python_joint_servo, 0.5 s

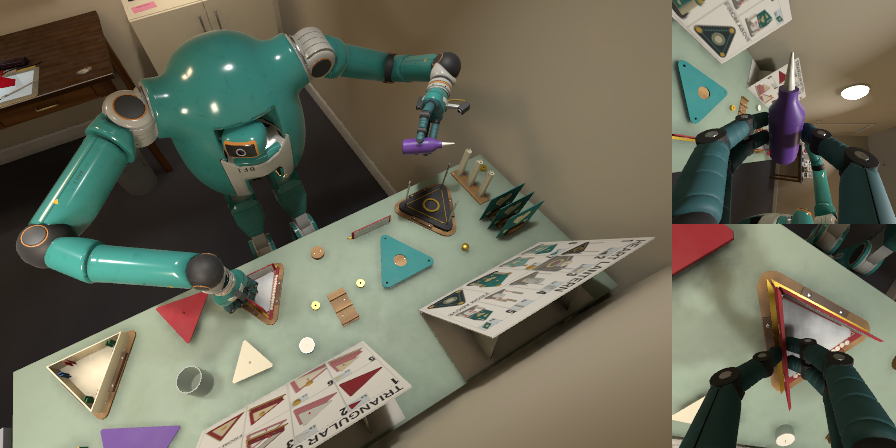R joints 78 64 -73 106 90 -76 -59, 432 -192 50, -8 11 -99, -46 88 13, 0, tips 0 -9 145, 12 7 146, -12 7 146. L joints -4 58 40 121 -62 60 -50, 399 340 301, 63 -74 -24, 2 -29 96, 31, tips 0 26 145, 12 -22 147, -12 -23 147. Torso joints 466. Base. Camera 831 -95 886, -49 22 -85, 48 88 -5
right.servo_j([1.358, 1.111, -1.274, 1.858, 1.565, -1.328, -1.030])
right.gripper.move(0.000)
right.move_thumb(0.000, -0.009, 0.145)
right.move_index(0.012, 0.007, 0.146)
right.move_middle(-0.012, 0.007, 0.146)
left.servo_j([-0.065, 1.009, 0.697, 2.116, -1.082, 1.046, -0.869])
left.gripper.move(0.031)
left.move_thumb(0.000, 0.026, 0.145)
left.move_index(0.012, -0.022, 0.147)
left.move_middle(-0.012, -0.023, 0.147)
torso.move(0.466)
base.move(0.000, 0.000, 0.000)

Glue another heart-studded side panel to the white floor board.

right.servo_j([1.354, 1.106, -1.276, 1.853, 1.556, -1.323, -1.029])
right.move_thumb(0.000, -0.001, 0.142)
right.move_index(0.012, 0.001, 0.144)
right.move_middle(-0.012, 0.002, 0.144)
left.gripper.move(0.016)
left.move_thumb(0.000, 0.014, 0.142)
left.move_index(0.012, -0.011, 0.143)
left.move_middle(-0.012, -0.014, 0.145)
